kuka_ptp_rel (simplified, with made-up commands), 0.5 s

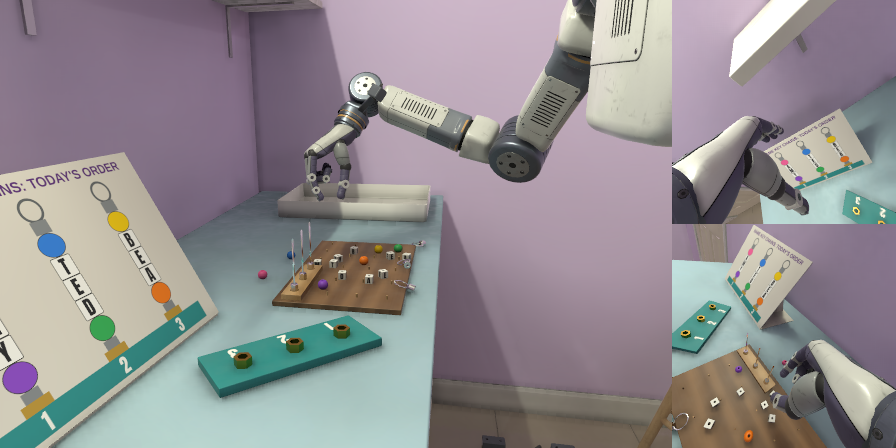R joints 14 40 12 89 72 -89 -28, 501 -398 161, -15 27 -95, 87 50 0, 14, tips 15 26 124, 15 67 126, 6 44 74, -10 40 66, -22 39 59. L joints 102 10 -71 76 62 -97 61, 625 -19 495, 0 0 -100, -100 0 0, 96, tips 15 12 123, 21 -106 124, 4 -106 125, -13 -107 122, -28 -104 102. Torso joints 790. Camera 281 565 364, 21 -94 -26, -98 -21 -2

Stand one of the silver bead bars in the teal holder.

R: PTP_REL {A1 3.22, A2 -4.01, A3 -5.01, A4 -9.62, A5 -3.08, A6 5.51, A7 -5.07}
R: GRIP(13.2)
R: SET_thumb({thumb_x 0.0, thumb_y 1.3, thumb_z 0.5})
R: SET_index({index_x -0.1, index_y -1.2, index_z 0.7})
